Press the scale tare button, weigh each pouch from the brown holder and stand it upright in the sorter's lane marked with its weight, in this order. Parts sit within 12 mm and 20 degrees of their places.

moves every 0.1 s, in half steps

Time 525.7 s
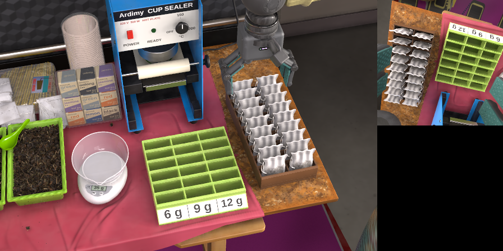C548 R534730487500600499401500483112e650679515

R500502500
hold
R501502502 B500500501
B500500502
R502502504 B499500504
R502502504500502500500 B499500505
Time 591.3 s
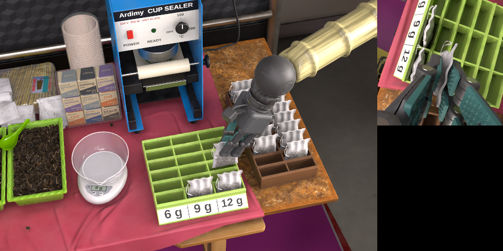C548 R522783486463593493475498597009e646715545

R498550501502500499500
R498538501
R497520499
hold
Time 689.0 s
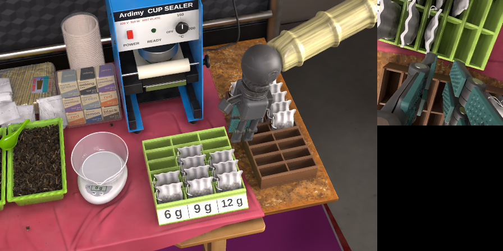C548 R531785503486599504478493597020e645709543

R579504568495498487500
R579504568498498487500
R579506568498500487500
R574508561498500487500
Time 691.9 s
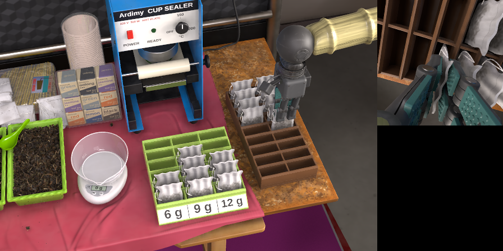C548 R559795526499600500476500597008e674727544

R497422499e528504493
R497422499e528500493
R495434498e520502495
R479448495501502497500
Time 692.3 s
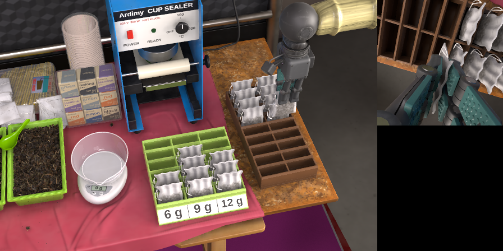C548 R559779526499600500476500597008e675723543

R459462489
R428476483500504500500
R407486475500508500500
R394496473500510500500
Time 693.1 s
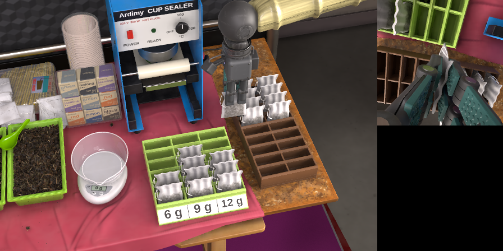C548 R523772517501600500486500599008e636701540

R392502472499508503500e423486485
R390504473501510502500e425490484
R390504473501510502500
R390502473501508502500
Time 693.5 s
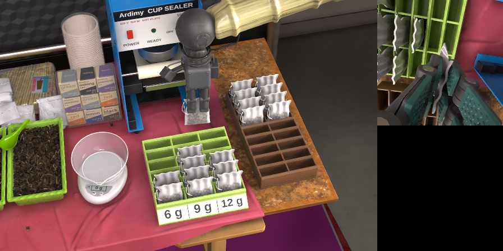C548 R500772511501600500492500600008e612697534

R390502473501508502500
R390502473499508503500
R390504473501508502500
R392504472501510502500
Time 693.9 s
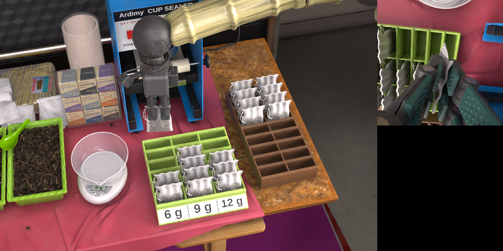C548 R477772505500600500498500600008e590696526

R392504472501510502500
R395506475501508502500
R401508476501508502500
R411516480501508502500
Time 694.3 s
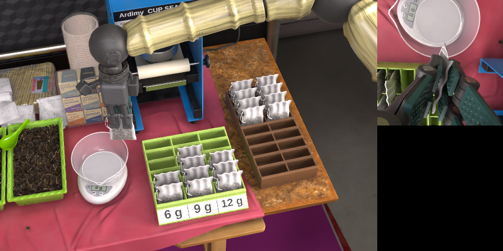C548 R455772500500600500505500600008e570699514

R425524484501506502500
R447532489
R466538495500502500500
R484532499
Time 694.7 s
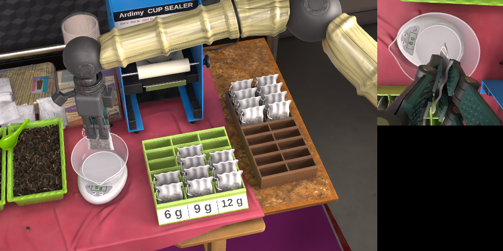C548 R443778497500600500508500600008e559704508

R495524503
R501512502501500502500
hold
hold
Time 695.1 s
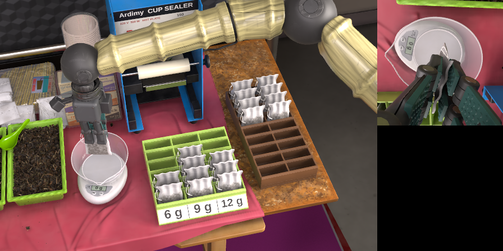C548 R442781496500600500508500600008e560705509

hold
hold
hold
R501502502
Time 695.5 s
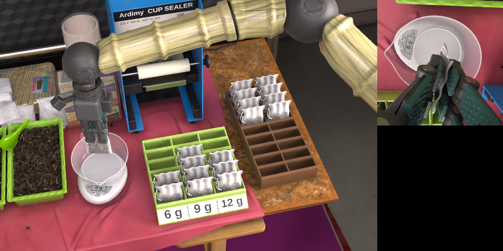C548 R443781497500600500508500600008e561705510

R501504502
R500504500
hold
hold
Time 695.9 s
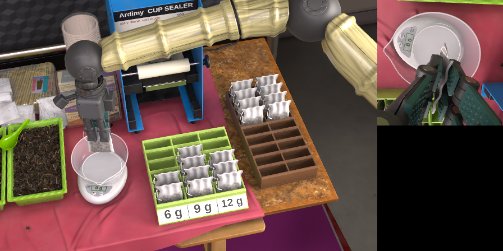C548 R444780497500600500508500600008e561705510

hold
R492524497
R491540496
R491550496
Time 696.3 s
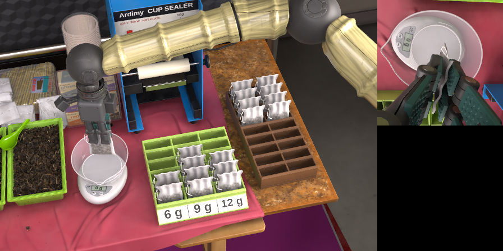C548 R444784497500600500508500600008e558707509

R495548498
R500538500
R501526502
R501512502
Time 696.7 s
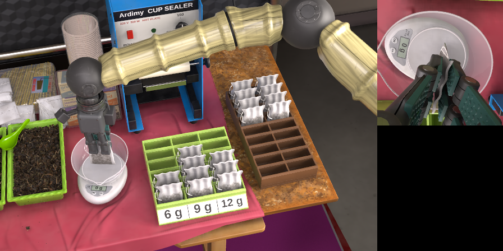C548 R443792497500600500508500600008e558710510

R501506502500500500518
hold
hold
hold
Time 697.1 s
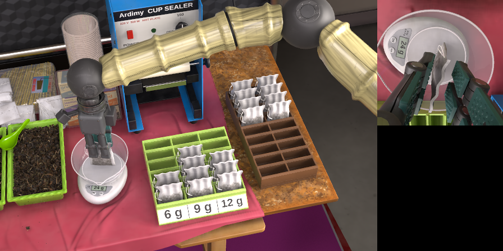C548 R444792497500600500508500600026e559710511

hold
hold
hold
hold
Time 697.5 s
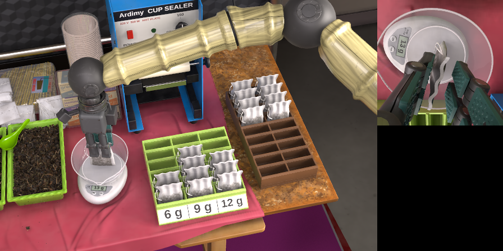C548 R444792497500600500508500600026e559710510

hold
R494506496500500500500
R494506496
hold
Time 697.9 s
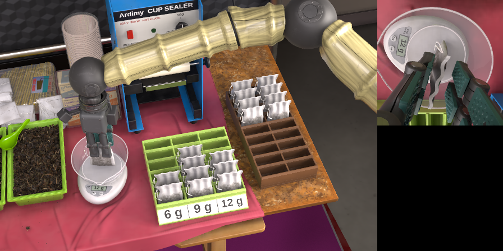C548 R444792497500600500508500600026e558710510

hold
hold
hold
hold
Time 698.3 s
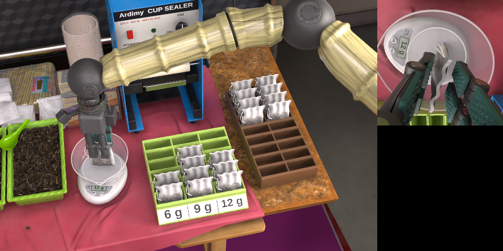C548 R444792497500600500508500600026e558710510

hold
R496502500
hold
hold
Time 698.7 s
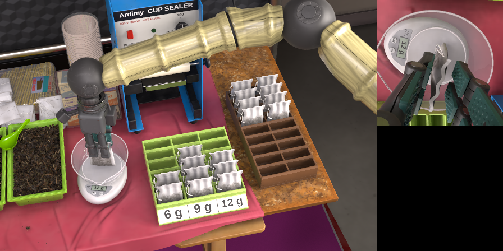C548 R444792497500600500508500600026e558710510

hold
R495506498500500500480
R495506498
hold
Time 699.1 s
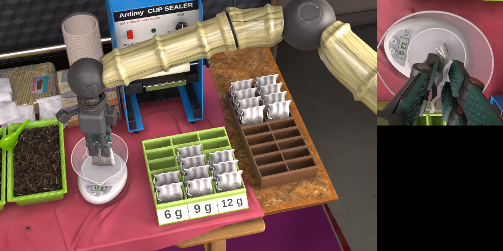C548 R443792497499600500508500600013e557711509

hold
R498492501
R498470501
R504446500500498500500
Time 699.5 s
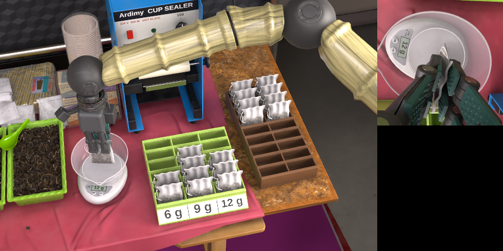C548 R443789497499600500508500600008e558709509

R518432500500498500497
R539438502499496498500
R566452507499492498500
R589472508500490500500
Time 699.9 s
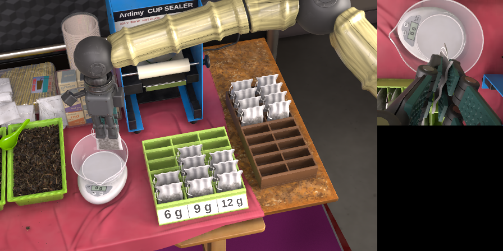C548 R452776497500600500504500600008e567701513

R605488512500488500500
R614500512499486498500
R615504511499486498500
R612506508499488498500
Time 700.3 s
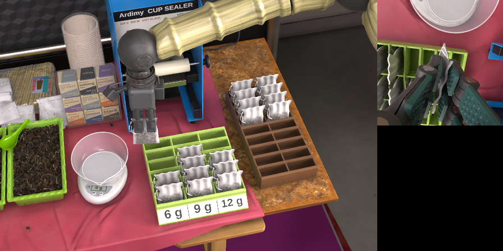C548 R475774499499600500495500600008e589696525

R606506505501488497500
R600508503500486496500
R602508502500486496500
R603504508499488498500
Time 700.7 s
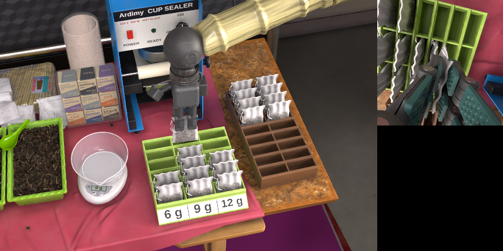C548 R499774500499600501485499599008e609695533

R591504508499490498500
R569506503499492498500
R544506502501494497500
R524504503
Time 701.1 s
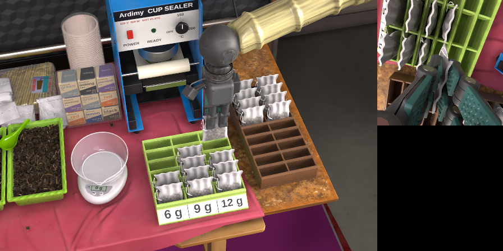C548 R515774501499600500479499598008e624697537

R507504501
R500504500499500498500
hold
hold
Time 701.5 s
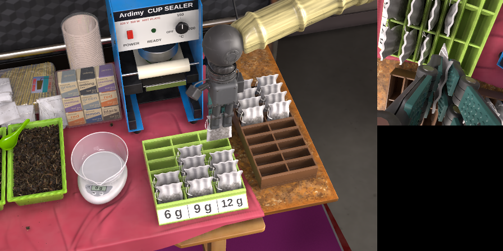C548 R516775502499600500479500598008e625698537

R498520501
R499538503e528526515
R499558503
R498566501
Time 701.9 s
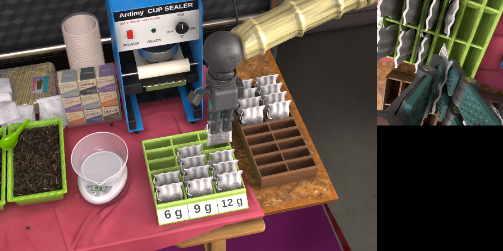C548 R517781502500600500479500598008e625701539

R497564499
R497556499
R496554500
R497550499
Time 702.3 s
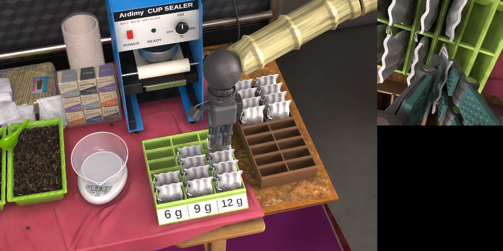C548 R516794502500600500479500598008e622705540

R497540499
R498526501
R498516501
R497508499
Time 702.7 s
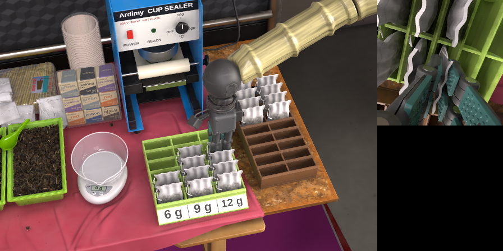C548 R516799502500600500479500598008e621707540

hold
hold
R497504499500498500512
hold
hold
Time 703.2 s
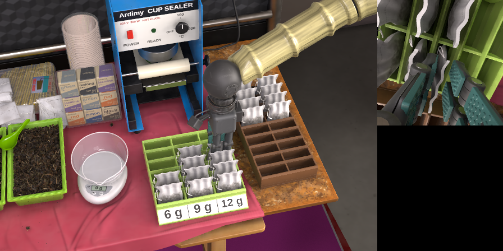C548 R516800502499600500478500598020e621707540

hold
R498498501
R498484501
R498466501
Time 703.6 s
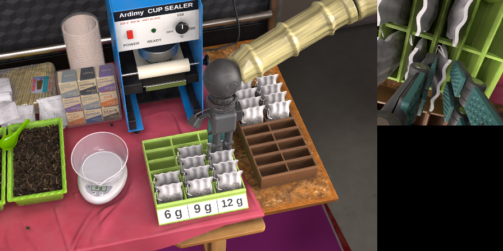C548 R517798502499600500478500598020e621706540

R501452502
R504448507
R516458523
R530472541e580518516
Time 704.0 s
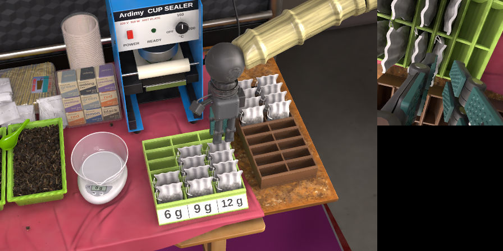C548 R518788504499600500478500598020e626703540

R546488560499498498500
R557500572
R559504576
R557504572502498499500
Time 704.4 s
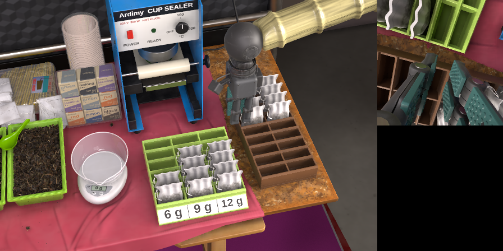C548 R530786519499600499477500597020e643709543

R548510563
R539516550
R523520531
R508522516
